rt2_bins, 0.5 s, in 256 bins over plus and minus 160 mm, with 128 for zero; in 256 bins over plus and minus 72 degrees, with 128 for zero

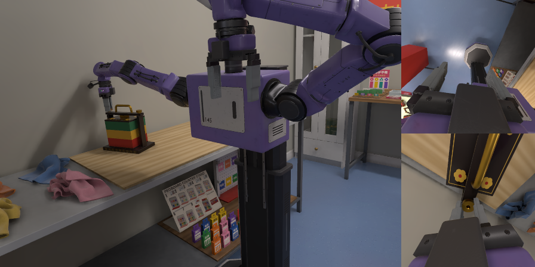R 111 -849 233, 0 0 -100, 72 69 0, 27. L 350 240 409, 0 0 -100, 0 -100 0, 94. Base. Camera 846 646 510, -66 -70 -28, -71 70 -8

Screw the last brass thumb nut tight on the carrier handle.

0 128 128 128 128 128 129 148 128 128 128 128 128 128 0 128 128 128
